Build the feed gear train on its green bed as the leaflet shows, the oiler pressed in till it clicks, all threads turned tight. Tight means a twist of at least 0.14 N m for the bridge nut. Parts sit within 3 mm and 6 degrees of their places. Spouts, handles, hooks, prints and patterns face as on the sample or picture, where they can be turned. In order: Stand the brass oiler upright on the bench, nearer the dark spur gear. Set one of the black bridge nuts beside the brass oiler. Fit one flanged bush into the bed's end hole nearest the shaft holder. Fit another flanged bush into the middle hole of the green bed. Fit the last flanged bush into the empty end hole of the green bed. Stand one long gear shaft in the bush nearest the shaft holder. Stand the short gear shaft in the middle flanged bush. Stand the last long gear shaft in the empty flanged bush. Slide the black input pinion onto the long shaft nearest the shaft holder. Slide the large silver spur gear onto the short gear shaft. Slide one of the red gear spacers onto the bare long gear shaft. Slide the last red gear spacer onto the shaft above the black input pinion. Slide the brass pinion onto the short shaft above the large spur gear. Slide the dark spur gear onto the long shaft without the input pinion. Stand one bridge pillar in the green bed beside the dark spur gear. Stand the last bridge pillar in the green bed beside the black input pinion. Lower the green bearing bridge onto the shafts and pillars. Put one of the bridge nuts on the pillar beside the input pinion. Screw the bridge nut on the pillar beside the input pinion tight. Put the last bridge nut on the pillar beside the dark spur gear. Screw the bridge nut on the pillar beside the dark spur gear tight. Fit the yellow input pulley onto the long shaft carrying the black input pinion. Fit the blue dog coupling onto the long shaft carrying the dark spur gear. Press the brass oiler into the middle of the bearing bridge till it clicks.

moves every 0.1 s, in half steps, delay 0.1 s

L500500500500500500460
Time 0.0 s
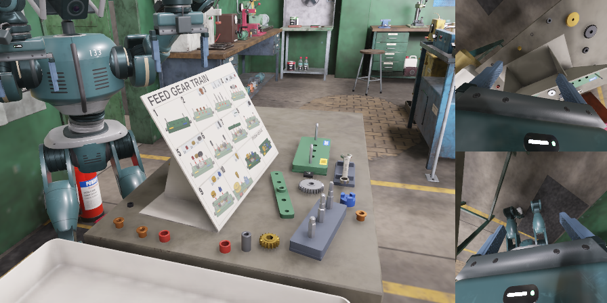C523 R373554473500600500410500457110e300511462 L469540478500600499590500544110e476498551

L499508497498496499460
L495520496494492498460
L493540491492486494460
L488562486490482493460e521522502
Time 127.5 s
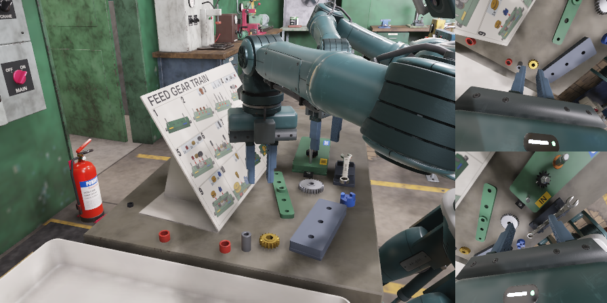C523 R554587452500600501574499567069e565518524 L512577396499600500600501506022e541526327

R450542429497482501500
R461548453500484500500
R476546475500486500500
R489534491499490502500
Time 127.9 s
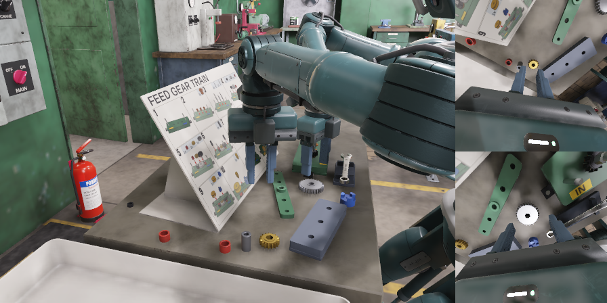C523 R546596441500600501566499575069e557524513 L512577396499600500600501506022e541526327

R496522498
R500512500
R500506500
hold
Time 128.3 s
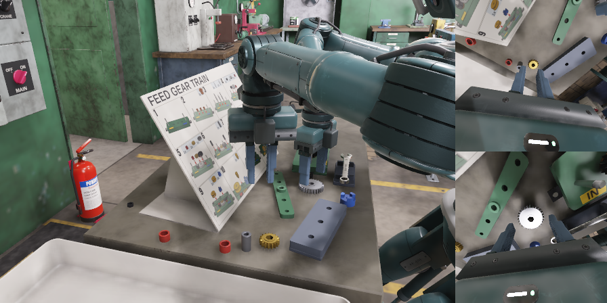C523 R546600441499600501564500577069e557526512 L512577396499600500600501506022e541526327

R499500502500498500500
hold
R500500500
R500504500
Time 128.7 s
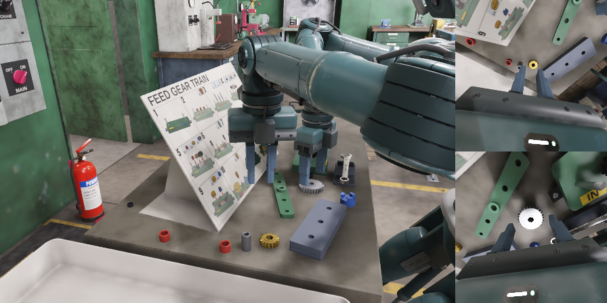C523 R545600441499600501564500577069e557526512 L512577396499600500600501506022e541526327

R500514500
R500524500
R500528500
R500526500
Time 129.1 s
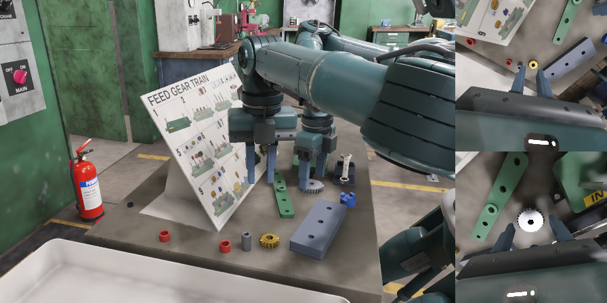C523 R545604441499600501564500577069e556529512 L512577396499600500600501506022e541526327

R500516500
R500508500
hold
hold
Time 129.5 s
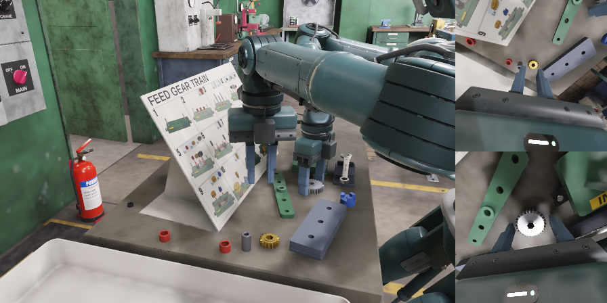C523 R545606441499600501564500577069e555530512 L512577396499600500600501506022e541526327

hold
R500500500500500500460
R500500500500500500460
R500500500500500500460
R500500500500500500460
